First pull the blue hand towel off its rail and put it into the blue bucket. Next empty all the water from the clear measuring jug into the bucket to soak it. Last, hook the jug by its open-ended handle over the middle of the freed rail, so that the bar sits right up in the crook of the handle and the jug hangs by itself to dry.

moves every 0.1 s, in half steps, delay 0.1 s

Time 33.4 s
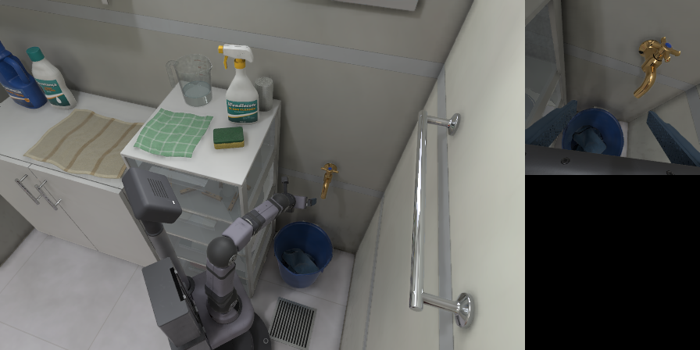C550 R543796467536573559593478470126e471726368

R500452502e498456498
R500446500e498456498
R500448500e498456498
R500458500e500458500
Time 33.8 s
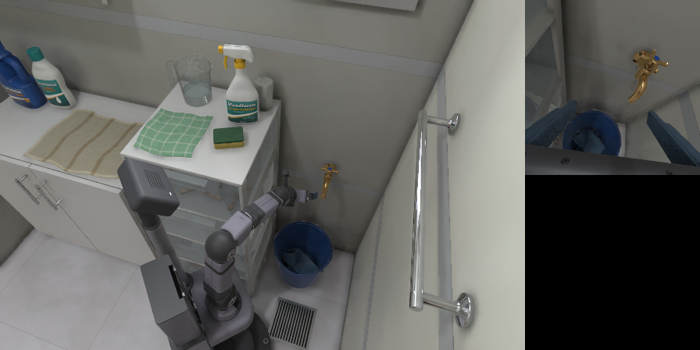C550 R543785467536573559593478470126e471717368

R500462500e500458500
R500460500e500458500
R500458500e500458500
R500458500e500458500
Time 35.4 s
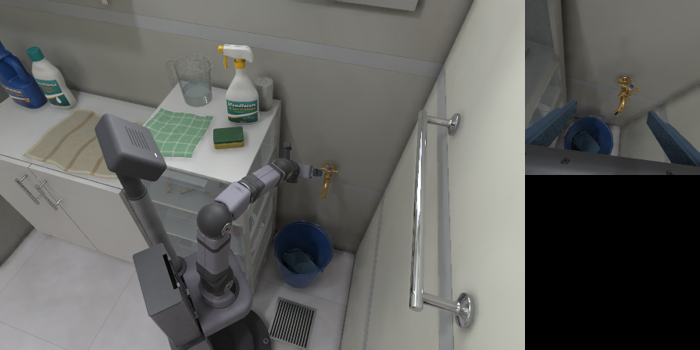C550 R543747467536573559593478470126e471678368

R500458500e500458500
R500456500e500458500
R500456500e500458500
R500458500e500458500
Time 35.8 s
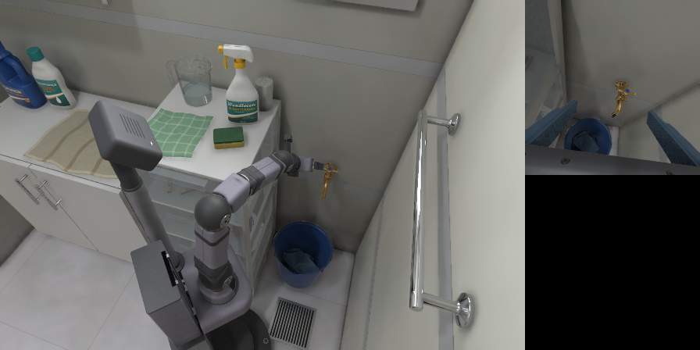C550 R543739467536573558593478470126e471672368

R500460500e500458500
R500460500e500458500
R500460500e500460500
R500460500e500460500
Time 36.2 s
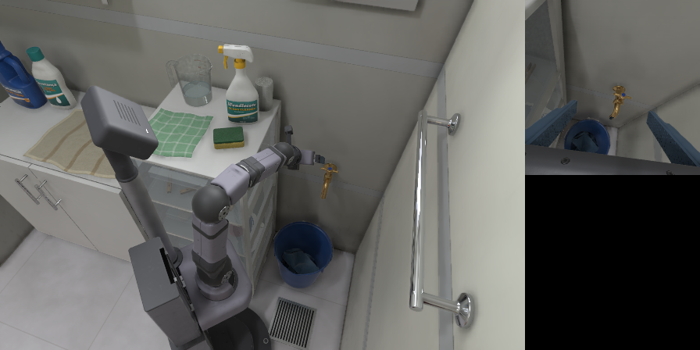C550 R543730467536573559593478470126e471662368

R500460500e500460500
R500462500e500460500
R500462500e500460500
R500464500e500460500
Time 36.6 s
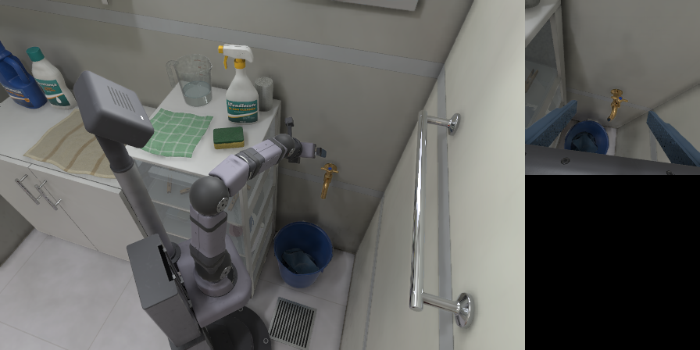C550 R543722467536573559593478470126e471654368

R500468500e502460502
R500476500e502466502
R500486500e502478502
R500492502
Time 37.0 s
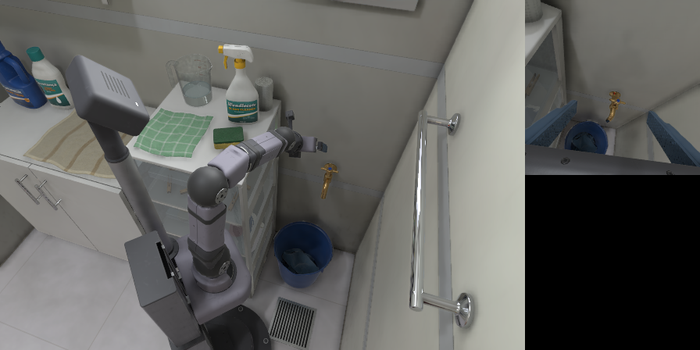C550 R543716467536573558593478470126e471645368

hold
R500498500
hold
hold
R500496500500500500496
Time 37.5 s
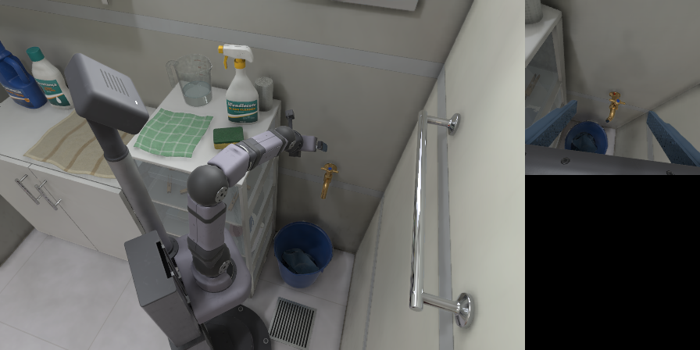C550 R543715467536573559593478470126e471644368

R496488501
R490478502
R475462506502496500500
R460448512502492500506
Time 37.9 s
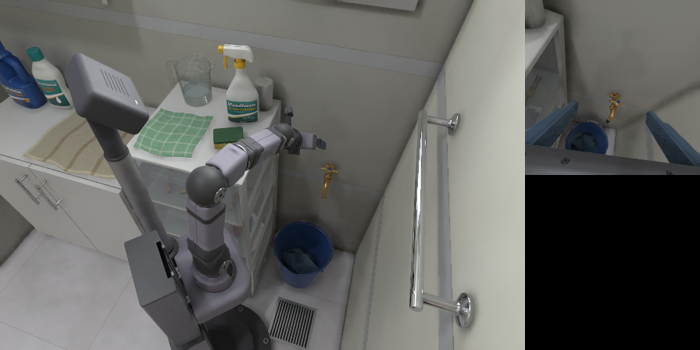C550 R541712468536573559593478470122e470644367

R439438517502488500500
R420432522504486503500
R410432523503486505500
R404438522503486507500
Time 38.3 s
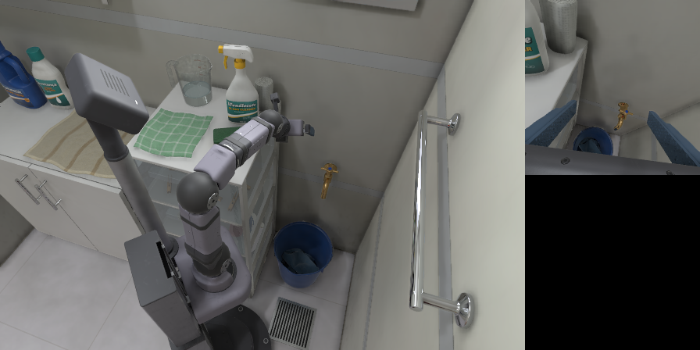C550 R527698471530571563595480478128e466644362

R402442522503484507500
R398446519503482507500
R397448515503482509500
R395450513503482509500
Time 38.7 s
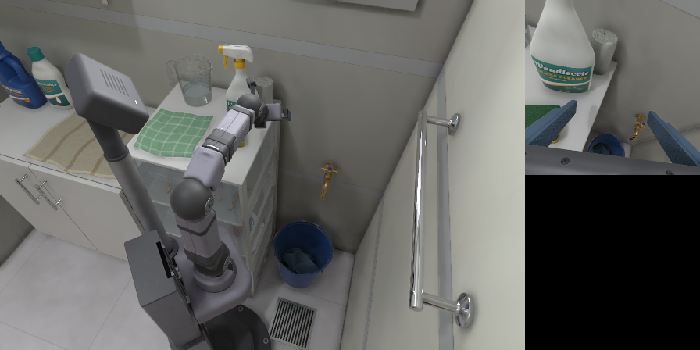C550 R505686476519571568598484489128e464644358

R393454512505480509500
R389458512505480509500
R389462512504480511500
R388466516502478510500
